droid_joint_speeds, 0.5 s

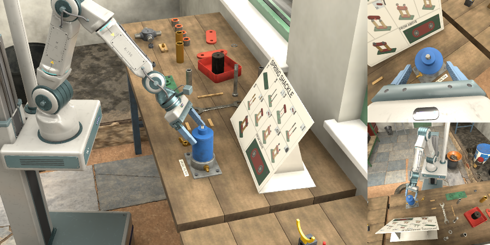R joints 17 15 2 124 -39 1 38, 576 -139 134, 62 -17 -77, -25 -97 1, 92. Torso joints 492. Base. Camera 626 -1486 1129, -6 81 -58, 100 5 -2

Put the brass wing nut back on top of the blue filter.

[0.83, -0.21, 0.98, -0.08, 0.85, 0.76, -0.91, 0.25, -0.001, 0.000, 0.000, 0.000]
